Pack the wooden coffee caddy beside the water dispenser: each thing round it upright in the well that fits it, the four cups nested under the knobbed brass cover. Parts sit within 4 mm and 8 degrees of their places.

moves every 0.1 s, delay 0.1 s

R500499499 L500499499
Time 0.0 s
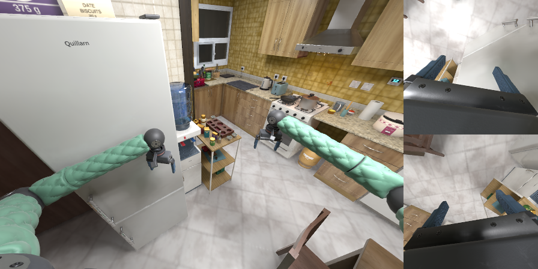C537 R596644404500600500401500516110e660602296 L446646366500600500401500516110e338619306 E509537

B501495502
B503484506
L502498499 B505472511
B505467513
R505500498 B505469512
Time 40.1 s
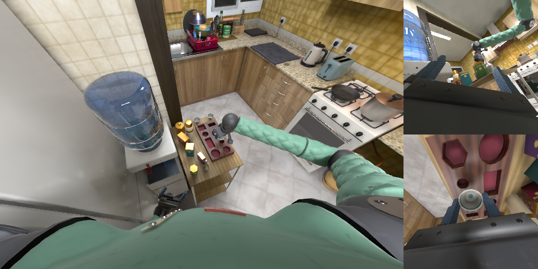C554 R528683381490597522409500458052e645629306 L461701300551427545585552487110e440671172 E496554

R493503540485500493500
R495505529489500494500
R497504516494500496500
R498503507
R500501501500501500500
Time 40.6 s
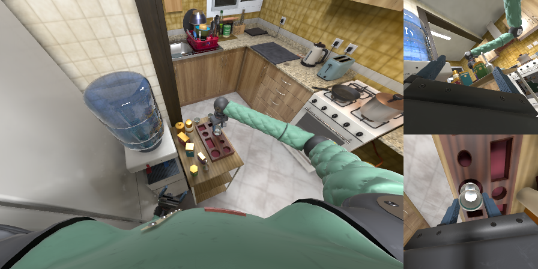C554 R526685396500600500409500457052e628629323 L462701299551427545585551487110e440670171 E496554

hold
R499498499500500500500
hold
R499499499
R499500499
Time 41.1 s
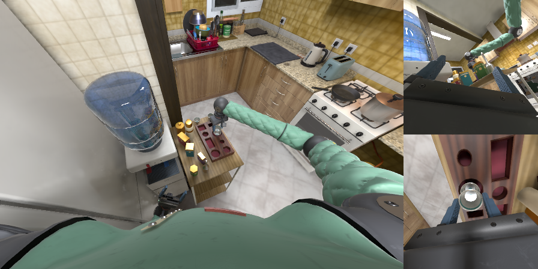C554 R526686397500600500409500458052e628630323 L462701300551427545585552487110e440670171 E496554

R499502498
R499504497
R500507497
R500508498e499501500
R499509499e498501501
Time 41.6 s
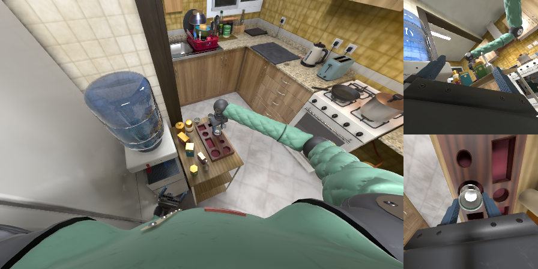C554 R526689396500600500409500458052e628630323 L462701300551427545585552487110e440670171 E496554

R499510499
R499511499
R499508499
R499504499500500500510
hold
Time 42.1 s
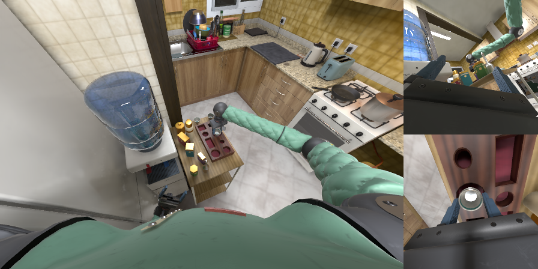C554 R526694396500600500409500458052e627632322 L462701300551427545585552487110e440670171 E496554

hold
hold
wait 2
R499493499
R497485499
R490473499
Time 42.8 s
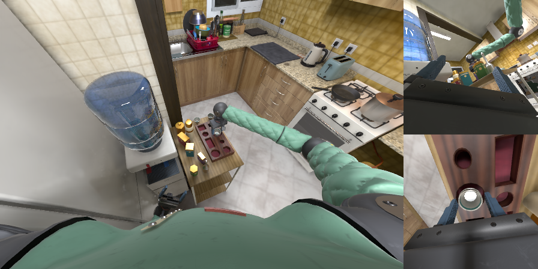C554 R526693396500600500409500458062e627632322 L462701300551427545585552487110e440670171 E496554

R480465498
R469460497
R464460497
R459459497
R460461497e470494525
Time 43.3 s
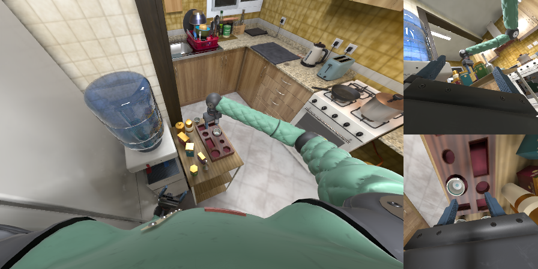C554 R513675395500600500409500458062e620630329 L462701300551427545585552487110e440670171 E496554

R458462497500499500500
R458465497
R453471496e460494524
R451479496e463483528
R455489497e467484525
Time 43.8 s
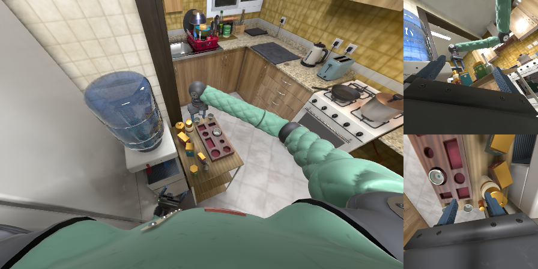C554 R490659394500600500410500457062e604627341 L462701299551427545585552487110e440670171 E496554

R462494498
R476500497500499500500
R489501498
hold
hold
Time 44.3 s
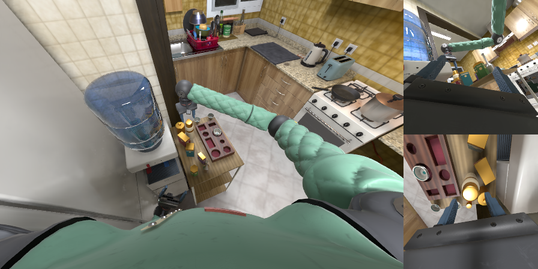C554 R477657393501600500410501456062e592623348 L462701299551427545585551487110e441670171 E496554

R500498499
hold
R499500499
R500505499
R501511498
R502520498
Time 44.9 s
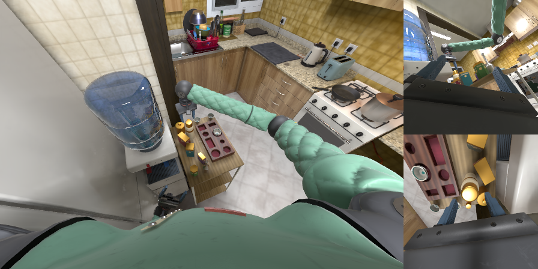C554 R477658393500600500410500456062e592623348 L462701299551427545585551487110e441670171 E496554

R501525499
R500522499
R500513499
R500505499
hold
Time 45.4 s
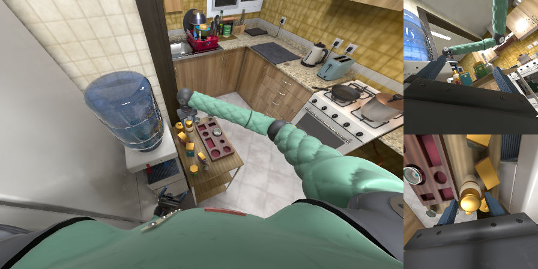C554 R477669393501600500410500456062e592627345 L462701299551427545585551487110e441670171 E496554

hold
R500498499500500500460
R500498499500500500460
R500498499500500500460
R500499499500500500490
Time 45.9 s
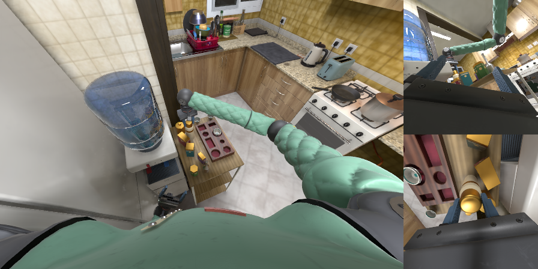C554 R477669393501600500410500456045e592628345 L462701299551427545585551487110e441670171 E496554

R500499499500500500490
R500499499500500500490
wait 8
R501494498
R503487496
R509477491
R517471485
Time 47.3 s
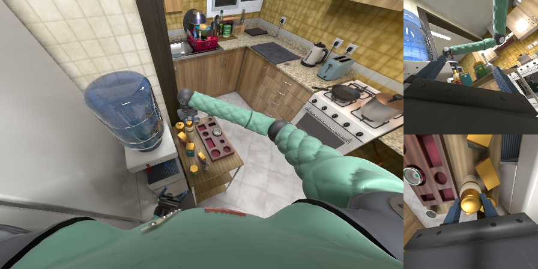C554 R478668393500600500410500456044e593627345 L462701299551427545585551487110e441670171 E496554

R527471477
R535476470e538490491
R539485466e547479493
R541490464e550479489
R541493464e546488482
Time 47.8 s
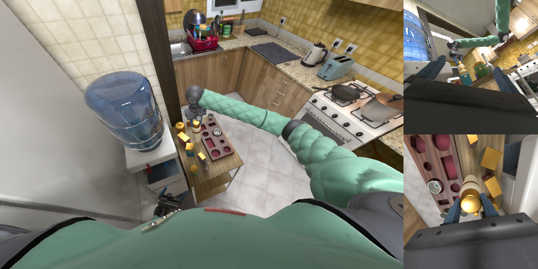C554 R492657380500600500410500456044e609622342 L462701299551427545585552487110e441670171 E496554

R541495463e545495476
R541495463e544495474
R540496464e543493473
R534498469
R527500475
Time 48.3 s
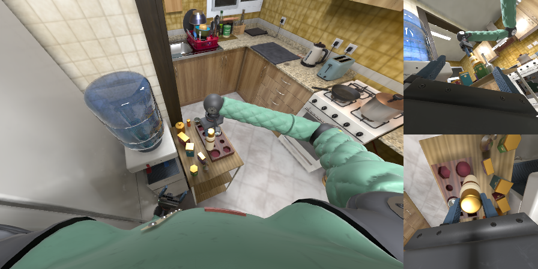C554 R513655362500600500410500456044e632617330 L462701300551427545585552487110e440670171 E496554

R516502484
R507502492
hold
R499499499
hold
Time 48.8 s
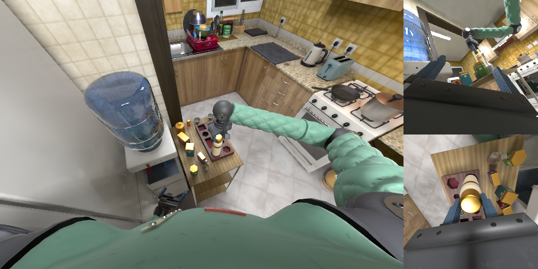C554 R520656355500600500410500456044e640616324 L461701300551427545585552487110e440670172 E496554

hold
hold
hold
hold
R498497499
hold
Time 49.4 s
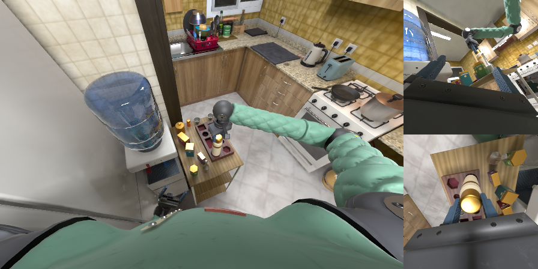C554 R520656355500600500410500456044e640616324 L462701300551427545585552487110e440670171 E496554

hold
hold
R500500499
R499502499
R499505498
R499507498
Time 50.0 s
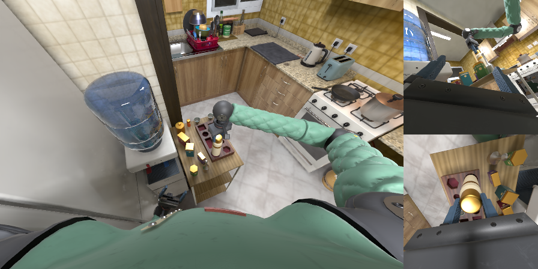C554 R520657355500600500410500456044e640617323 L462701300551427545585552487110e440670171 E496554

R499510499
R499510499
R499512499
R499513499
R499510499
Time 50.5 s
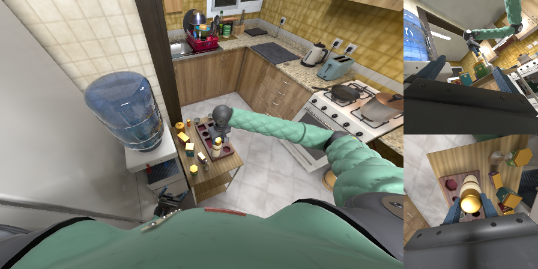C554 R520663355500600500410500456044e640619322 L462701300551427545585552487110e440670171 E496554

R499506499501500500510
R499501499501500500508
hold
hold
R500499499
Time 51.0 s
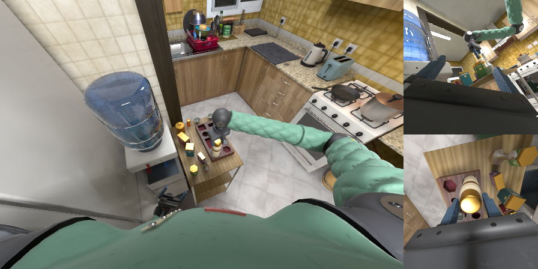C554 R520667355500600501410500456052e640620321 L462701300551427545585552487110e440670172 E496554

hold
hold
hold
R499492499
R498484498
R493474497500499500500
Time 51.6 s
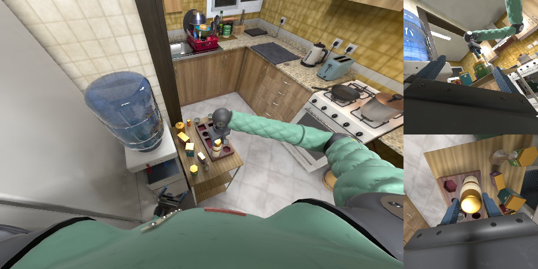C554 R520666355500600500410500456052e640620321 L462701300551427545585552487110e440670172 E496554

R486470494500497500490
R472476490500493500500e478499522
R462490486500490500500
R460509485500490500500
R467525487500492500500
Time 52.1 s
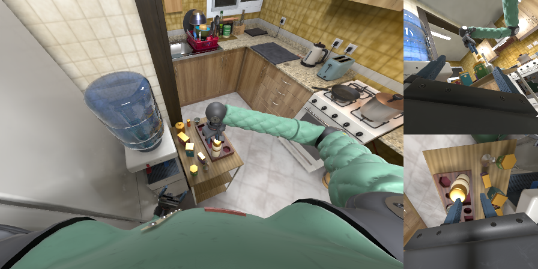C554 R510656352500600501414500449042e631619329 L461701300551427545585552487110e440670172 E496554

R476540490500494500500
R483549493500495500500
R489548494500497500500
R492542496500498500500
R495529497
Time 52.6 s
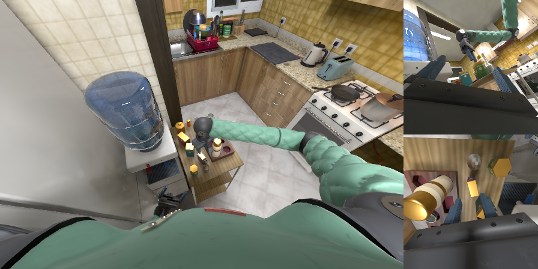C554 R499676348500600500420500440042e622630328 L462701300551427545585552487110e440670171 E496554

R497515499
R498505499
hold
hold
hold
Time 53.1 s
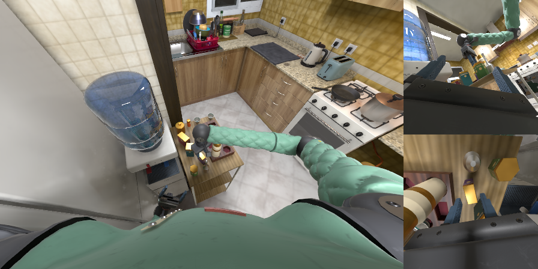C554 R497685347500600500421500439042e621633326 L462701300551427545585552487110e440670171 E496554

R499504499e501499501
R499512499
R499520499
R499524499
R500521499
R500513499
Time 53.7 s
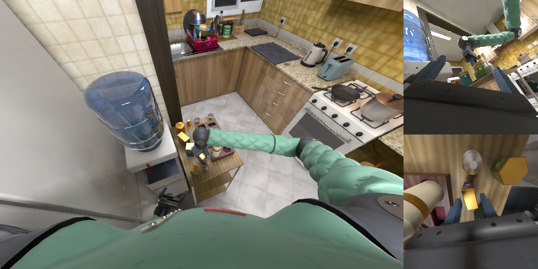C554 R497692347500600500421500439042e620635325 L462701300551427545585552487110e440670171 E496554

R499505499
R499501499
hold
R500498499500500500460
R499498499500500500460
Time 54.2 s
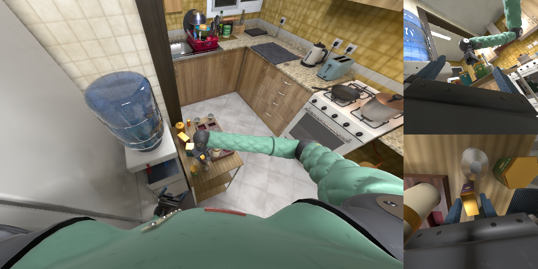C554 R497696347500600500421500439042e620636324 L462701300551427545585552487110e440670171 E496554

R499499499501500500460
R499499499501500500474
hold
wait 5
R500500500
hold
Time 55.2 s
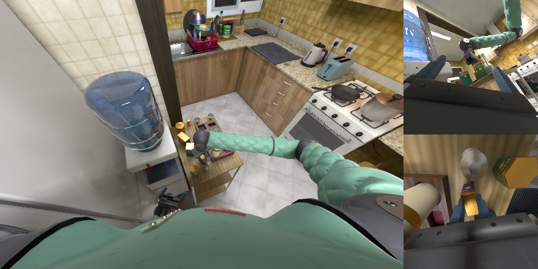C554 R497696347500600500421500439026e620636324 L462701300551427545585552487110e440670172 E496554

hold
hold
R500494499
R500486499
R499471500500500500500
R500460502500499500500e501486513
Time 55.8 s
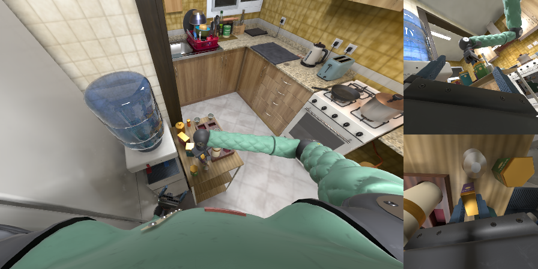C554 R498693347500600501421500439026e621635324 L462701300551427545585552487110e440670171 E496554

R502462508500495500500e503482515
R504471516500491500500e504480515
R506483525500486500500
R509492532500483500500
R510498535500481500500
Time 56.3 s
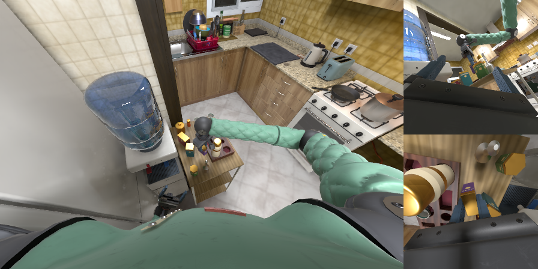C554 R500679356500600501431500427026e622627331 L462701300551427545585552487110e440670172 E496554

R509498535500481500500
R509498535500481500500
R510498535501481500500
R510498535501480500500
R510497535500481500500
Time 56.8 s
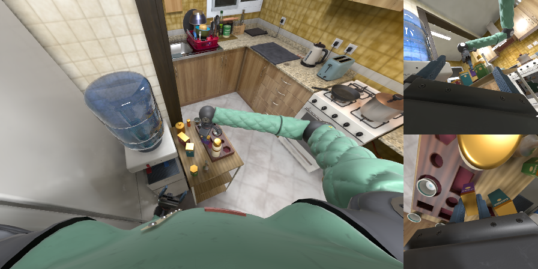C554 R505679374499600500460500408026e625618336 L462701300551427545585552487110e440670171 E496554

R509498534500481499500
R509498535501481499500
R509498535501481500500e497484512
R510498535500481500500
R510498535500480500500
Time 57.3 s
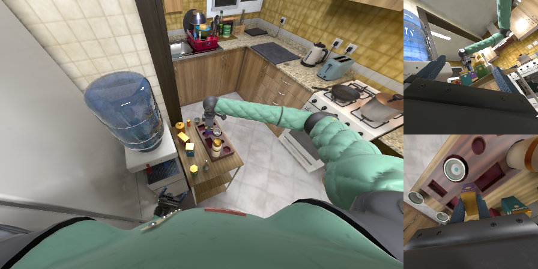C554 R511679393500600500494500400026e624610341 L462701299551427545585552487110e440670171 E496554

R509499534500480500500
R510499535501481500500
R509501533501482500500
R508504529501484500500
R506506524501487500500
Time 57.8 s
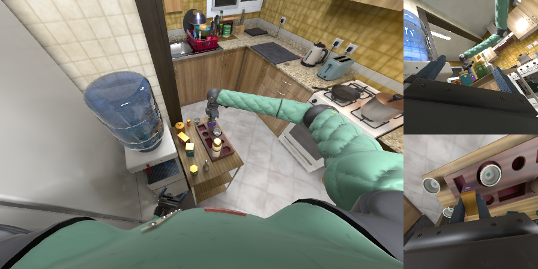C554 R516680411499600500528500404026e622604345 L462701299551427545585552487110e440670171 E496554

R503506514500492500500
R501504506500496500500
R500502500
hold
hold
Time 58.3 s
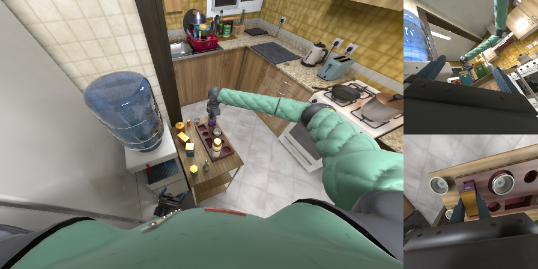C554 R518683416499600500538500408026e620604347 L462701299551427545585552487110e440670171 E496554

hold
R499500499
R499503499
R500506499
R500508499
R499510499
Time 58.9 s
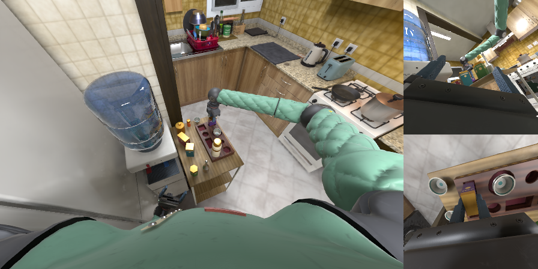C554 R518685416499600500538500407026e620605346 L462701299551427545585552487110e440670171 E496554

R499511498
R499513499
R499515499e493505501
R499512499
R499506499501499499510
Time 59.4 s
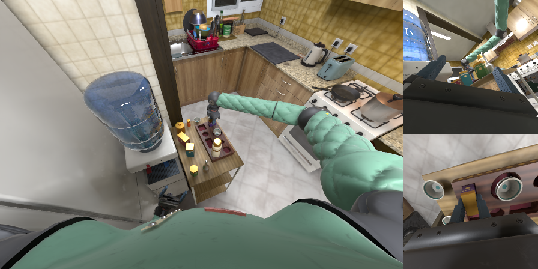C554 R518691416499600500538500407026e618607346 L462701299551427545585552487110e440670171 E496554

R499502499500499500508
R499501499500500500500
hold
hold
hold
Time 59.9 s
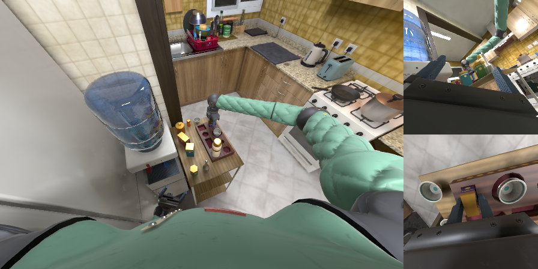C554 R518695416500600500538500408034e617608346 L462701299551427545585552487110e440670171 E496554

hold
hold
hold
R499497499
hold
hold
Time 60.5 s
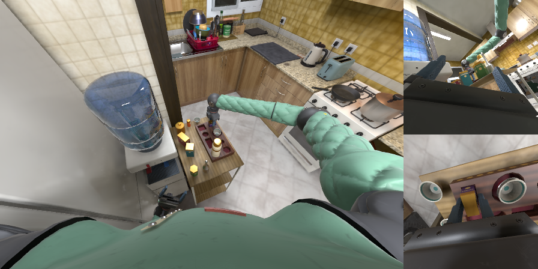C554 R518694416500600500538500408034e618608346 L462701299551427545585552487110e440670171 E496554

hold
R499493498
R499487499
R497476500500501500500
R493470500500503500510
R484473501500507500500
